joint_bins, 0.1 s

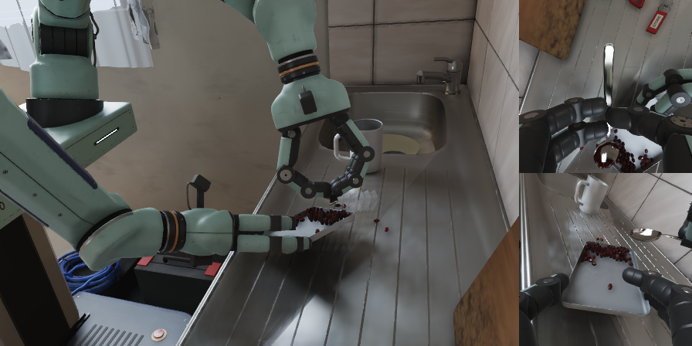R joints 18 56 8 119 113 50 -146, 663 -56 45, 59 69 -43, 80 -45 38, 86, tips 0 -60 176, 15 31 176, -15 65 178. L joints -43 63 -42 78 33 44 -4, 767 -60 132, 29 -27 -92, -92 -34 -19, 0, tips 0 13 159, 15 -7 160, -15 -7 160. Torso joints 542. Camera 865 -605 469, -32 82 -47, 94 31 -11

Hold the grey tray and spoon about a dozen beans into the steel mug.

128 128 128 128 128 128 128 119 128 128 128 128 128 128 128 128 128 128 128 128 128 128 128 128 1 128 128 128 128 128 128 128 128 128 128
